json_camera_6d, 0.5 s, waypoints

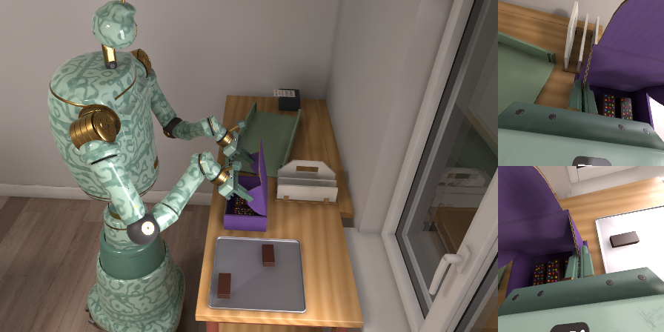R 0 108 1494, 72 55 42, 2 59 -81, 2. L 8 -24 1668, 72 58 38, -7 60 -80, 2. Base. Camera 1129, 4 -80 -59
{"right": {"position": [0.000, 0.108, 1.494], "rotation": [0.690, -0.595, -0.413, 0.022, 0.587, -0.809], "gripper": 0.002}, "left": {"position": [0.008, -0.024, 1.668], "rotation": [0.693, -0.545, -0.471, -0.069, 0.601, -0.797], "gripper": 0.002}, "base": [0.000, 0.000, 0.000]}

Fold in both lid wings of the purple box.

{"right": {"position": [-0.027, 0.132, 1.517], "rotation": [0.394, -0.714, -0.579, -0.062, 0.607, -0.792], "gripper": 0.000}, "left": {"position": [-0.020, 0.004, 1.683], "rotation": [0.395, -0.742, -0.542, 0.007, 0.592, -0.806], "gripper": 0.000}, "base": [0.000, 0.000, 0.000]}
